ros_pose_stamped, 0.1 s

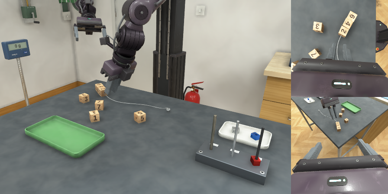R 385 -83 166, 49 69 -52, 84 -53 9, 110. L 537 197 38, 1 -46 -89, -100 -1 -1, 20. Camera 1057 781 334, -71 -59 -39, -64 77 0
right_pose: {position: {x: 0.3852, y: -0.0835, z: 0.1657}, orientation: {x: -0.752, y: -0.443, z: -0.445, w: 0.199}}
right_gripper: {position: 0.1100}
left_pose: {position: {x: 0.5369, y: 0.1972, z: 0.0381}, orientation: {x: 0.691, y: -0.683, z: 0.171, w: 0.164}}
left_gripper: {position: 0.0200}

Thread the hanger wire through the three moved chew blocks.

right_pose: {position: {x: 0.3849, y: -0.0830, z: 0.1658}, orientation: {x: -0.752, y: -0.443, z: -0.446, w: 0.198}}
left_pose: {position: {x: 0.5357, y: 0.2258, z: 0.0422}, orientation: {x: 0.736, y: -0.632, z: 0.186, w: 0.156}}
